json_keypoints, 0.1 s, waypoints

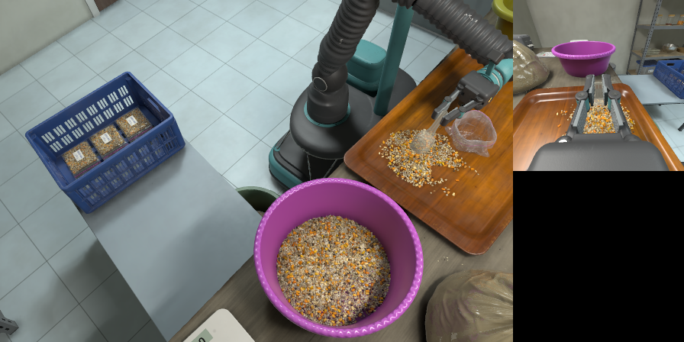R 265 447 918, 99 -15 2, -15 -99 4, 11. Camera 904 594 1613, -33 -43 -84, -69 72 -10
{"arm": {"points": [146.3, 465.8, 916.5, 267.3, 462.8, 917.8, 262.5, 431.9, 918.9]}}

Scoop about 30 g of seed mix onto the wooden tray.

{"arm": {"points": [211.3, 490.9, 988.5, 322.2, 457.1, 956.1, 315.0, 438.5, 957.0]}}
